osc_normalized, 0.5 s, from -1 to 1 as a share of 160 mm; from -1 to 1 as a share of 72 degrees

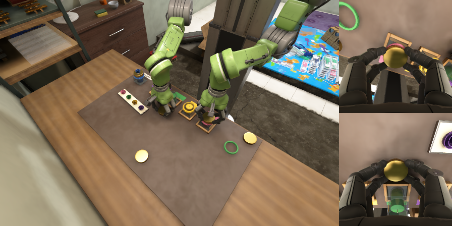R 405 -45 28, -1 0 -100, 2 -100 0, 34, tips 19 -24 146, 18 26 146, -18 26 146, -18 -24 146. L 335 150 79, 0 0 -100, 36 -93 0, 33, tips 19 24 146, 18 -25 146, -18 -25 146, -18 24 146. Base. Camera 697 276 606, -42 -40 -81, -66 75 -3

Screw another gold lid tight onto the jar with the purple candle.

[0.000, 0.000, 0.000, 0.000, 0.000, 0.000, 0.70, 0.000, 0.000, 0.000, 0.000, 0.000, 0.000, 0.000, 0.000, 0.000, 0.000, 0.000, 0.000, -0.002, 0.000, -0.005, 0.001, 0.003, -0.654, 0.75, -0.002, 0.015, 0.005, 0.006, -0.022, 0.011, 0.006, -0.032, 0.017, 0.006, 0.028, 0.016, 0.000, 0.000, 0.000]
